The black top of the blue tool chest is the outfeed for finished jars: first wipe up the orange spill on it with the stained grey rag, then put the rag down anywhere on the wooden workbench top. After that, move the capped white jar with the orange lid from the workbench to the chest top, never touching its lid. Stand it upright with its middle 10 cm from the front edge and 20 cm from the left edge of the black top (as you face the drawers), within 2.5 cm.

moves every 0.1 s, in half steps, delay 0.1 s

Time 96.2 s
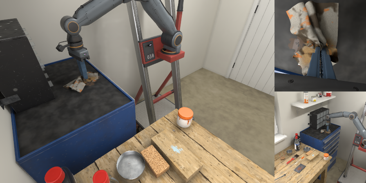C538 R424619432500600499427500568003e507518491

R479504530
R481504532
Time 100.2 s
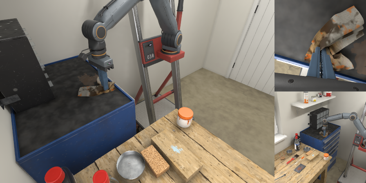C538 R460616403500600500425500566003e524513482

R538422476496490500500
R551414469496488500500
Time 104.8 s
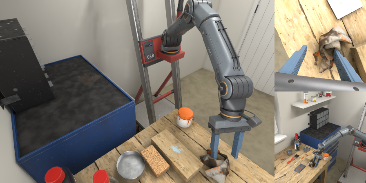C538 R582646327503595469400501491091e572537446

R498434518492498501537
R497422524486500499500
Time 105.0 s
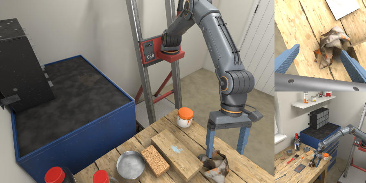C538 R582640328503594467400500490128e571532449

R488418543478502498500
R482430562476502497500
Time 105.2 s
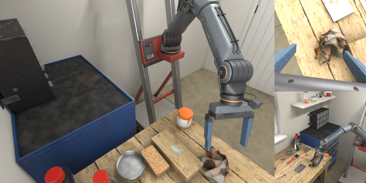C538 R581631332503592460400500491128e571523457

R470456582476504497500
R463486590476504499500
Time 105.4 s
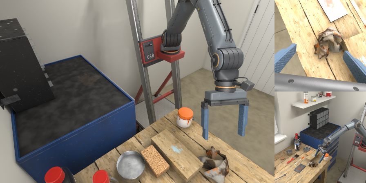C538 R579625340504587451400500492128e569513468

R460502597478506500500
R460506599478506498500
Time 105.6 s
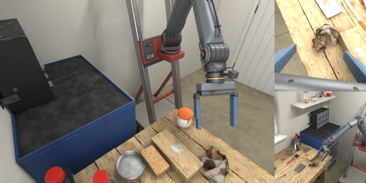C538 R575625350503583444400500494128e567507477

R460510601478506498500
R460512599478506500500
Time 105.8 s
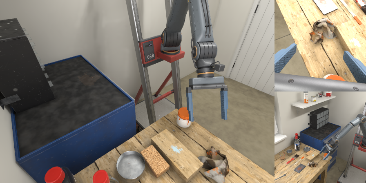C538 R571626360503577437400500496128e566502486

R462516596478506500500
R462518594478506500500
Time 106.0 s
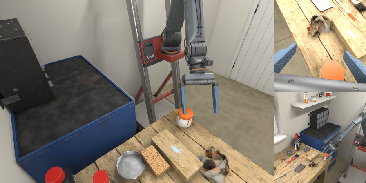C538 R567627371501572430400500498128e565499492

R467518584482506500500
R471516571484506500500
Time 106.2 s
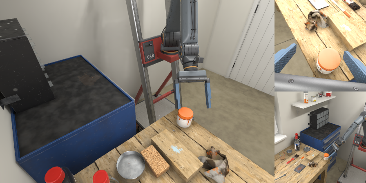C538 R563629380500567425400500500128e564497497

R477514553488504501500
R486510538492502501500
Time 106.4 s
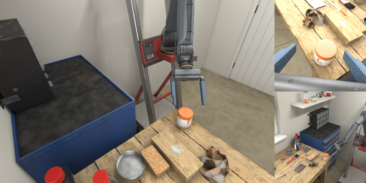C538 R561631386499563422400500502128e563497498

R494506517496502500500
R497502506
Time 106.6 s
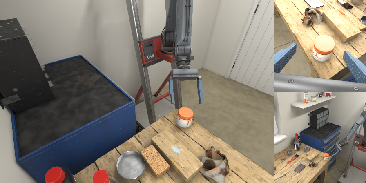C538 R560631388498561421400500502128e563497499

hold
R500500500
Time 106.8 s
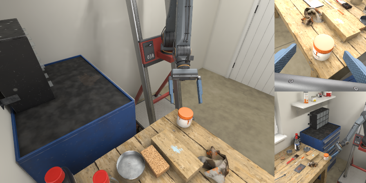C538 R560631388498561421400500502128e563497499

R500504496
R497516488498500500500
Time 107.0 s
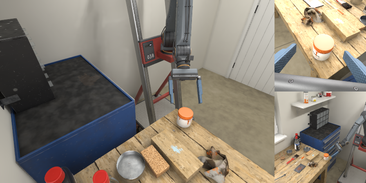C538 R560632388498561421400500502128e563497498

R492534479496502500500
R487552467492502501500
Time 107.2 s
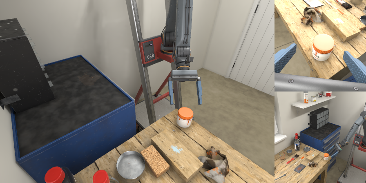C538 R559635386498560420400500503128e563499493

R486560459490504501500
R487556455490502499500
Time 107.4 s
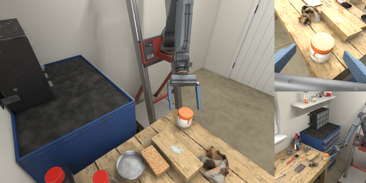C538 R558641382496558418400500504128e562503483

R491544457492502499500
R494532462494502501500
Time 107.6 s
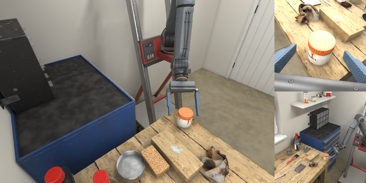C538 R557646377496555417400500505128e561508475

R499522470496500500500
R498510482496500500500
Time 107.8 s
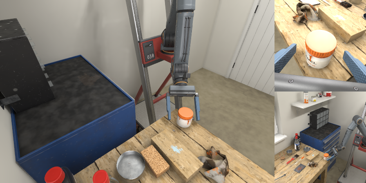C538 R557648374496554416400500505128e561511471

R499504494498500500500
hold
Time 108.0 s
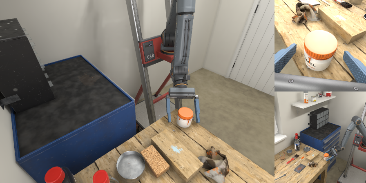C538 R556649373496553415400500505128e561512470

hold
R500500500500500500460
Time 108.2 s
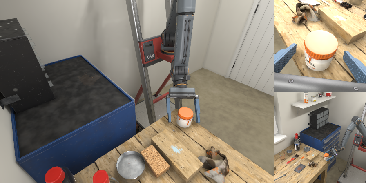C538 R556649373496553415400500505128e561512470

R500500500500500500460
R500500500500500500460
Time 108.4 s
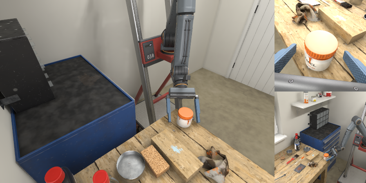C538 R556649373496553415400500505128e561512470

hold
R500498500500500500460
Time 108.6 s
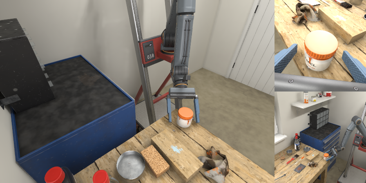C538 R556649373496553415400500505101e561512470

R500498500500500500460
R500500500500500500470
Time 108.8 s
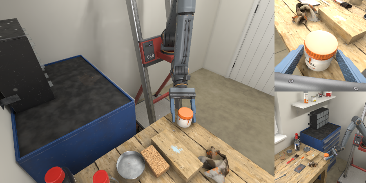C538 R556649373496553415400500505088e561512470

hold
hold
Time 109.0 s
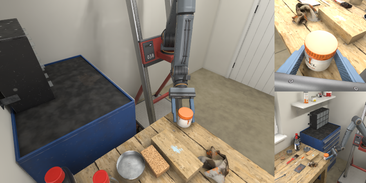C538 R556649373496553415400500505068e561512470

hold
hold
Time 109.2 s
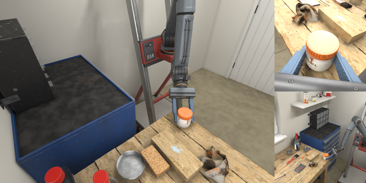C538 R556649373496553415400500505068e561512470

hold
R500496500
